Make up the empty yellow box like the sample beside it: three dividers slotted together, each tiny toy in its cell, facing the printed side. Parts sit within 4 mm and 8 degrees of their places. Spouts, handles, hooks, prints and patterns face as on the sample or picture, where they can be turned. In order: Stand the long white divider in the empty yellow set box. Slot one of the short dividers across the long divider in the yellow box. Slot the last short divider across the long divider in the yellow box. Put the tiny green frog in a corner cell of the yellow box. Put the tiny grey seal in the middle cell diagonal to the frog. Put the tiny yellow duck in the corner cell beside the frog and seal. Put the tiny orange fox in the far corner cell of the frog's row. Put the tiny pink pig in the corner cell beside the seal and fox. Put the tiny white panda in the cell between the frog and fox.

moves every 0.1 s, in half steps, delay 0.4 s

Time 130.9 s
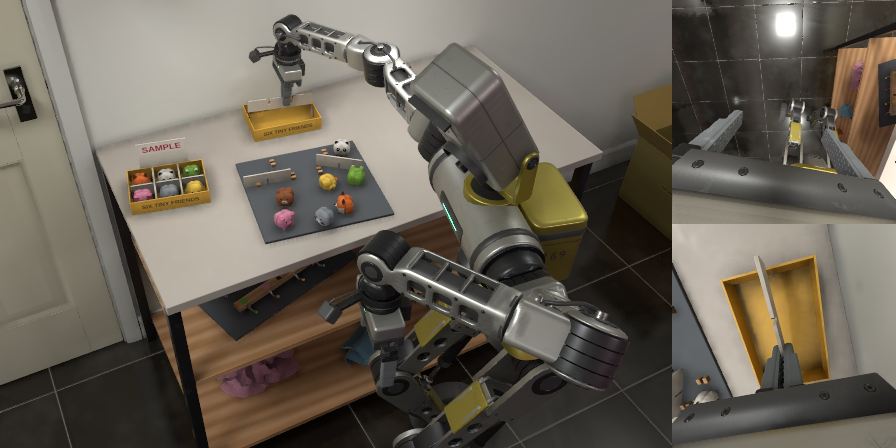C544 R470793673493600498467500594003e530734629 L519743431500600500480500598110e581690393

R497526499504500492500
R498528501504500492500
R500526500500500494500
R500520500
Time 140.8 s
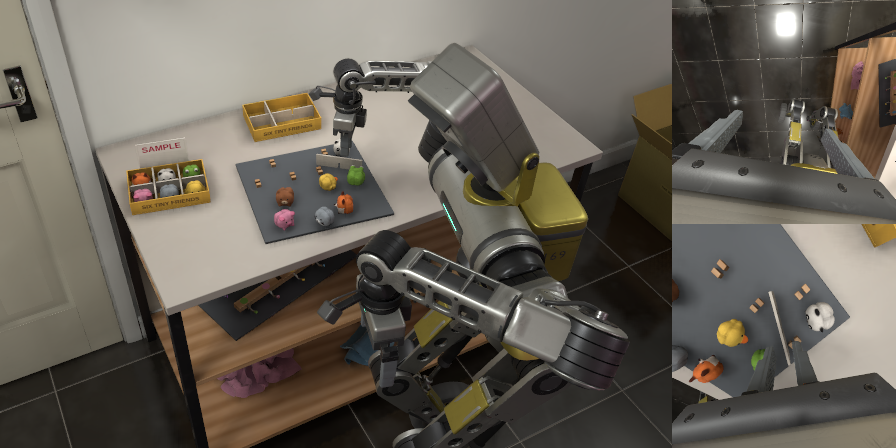C544 R510791620500600500521500598024e581746631 L519743431500600500480500598110e581690393

R500522500
R498542501500498500500
R498550501
R500546500
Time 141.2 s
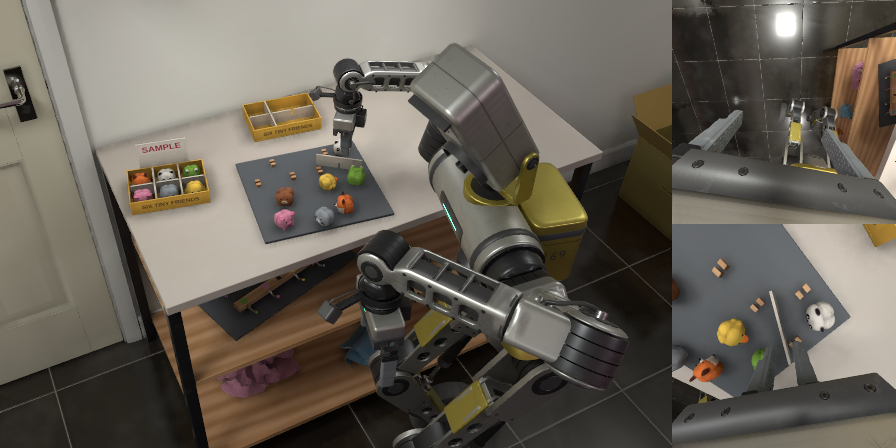C544 R510791620500600500521500598024e581746631 L519743431500600500480500598110e581690393

R500530500e499508498
R500512500500500500476e497508499
hold
hold
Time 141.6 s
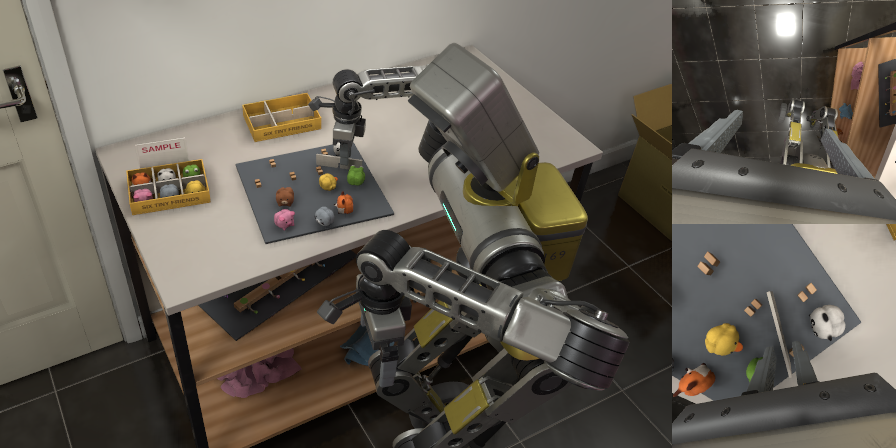C544 R510800620500600500520500598024e582746631 L519743431500600500480500598110e581690393

hold
R500494500
R500468500
R497440503500502500500
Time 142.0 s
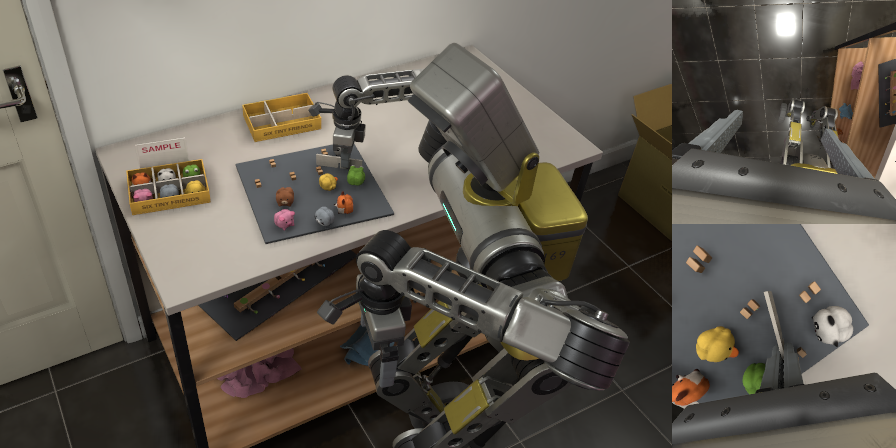C544 R510802620500600500520500598003e582747631 L519743431500600500480500598110e581690393

R486428521500514500500
R471434542500526500500e468482510
R455460564500538500500e458474513
R442488583500548500500e445480513
R436502591500554500500e438488511
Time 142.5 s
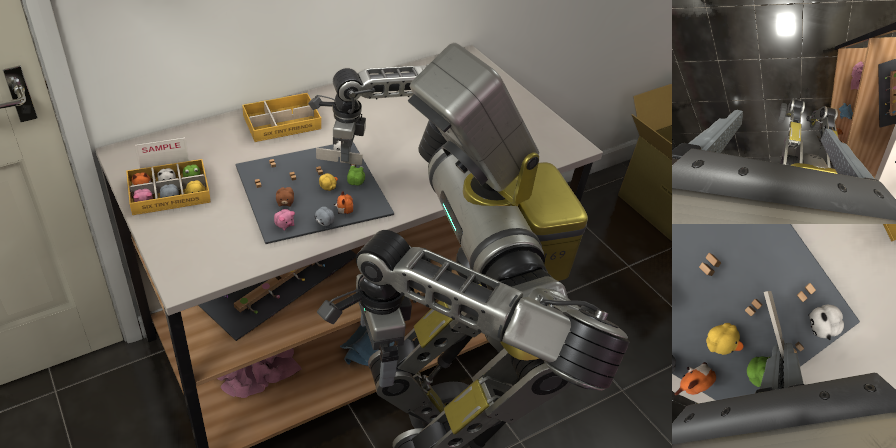C544 R510793621500600500522500598003e580745631 L519743431500600500480500598110e581690393

R434502592502554499500e435488507
R436502591502554499500e426490504
R437506593503556501500
R437514593503556501500
